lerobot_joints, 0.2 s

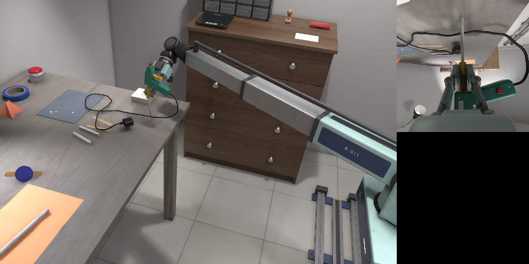R joints 28 92 281 287 53 -104 -99, 994 -306 121, 17 79 -59, -98 20 -1, 15. Torso joints 478. Base. Camera 461 879 855, 21 -79 -58, -95 -30 6
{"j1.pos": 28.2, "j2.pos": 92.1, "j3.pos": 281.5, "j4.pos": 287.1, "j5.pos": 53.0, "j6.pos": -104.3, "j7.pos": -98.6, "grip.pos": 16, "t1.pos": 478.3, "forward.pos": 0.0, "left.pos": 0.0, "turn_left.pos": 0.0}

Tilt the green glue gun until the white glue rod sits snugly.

{"j1.pos": 29.2, "j2.pos": 90.7, "j3.pos": 283.7, "j4.pos": 289.3, "j5.pos": 60.2, "j6.pos": -105.3, "j7.pos": -98.6, "grip.pos": 0, "t1.pos": 478.3, "forward.pos": 0.0, "left.pos": 0.1, "turn_left.pos": 0.0}
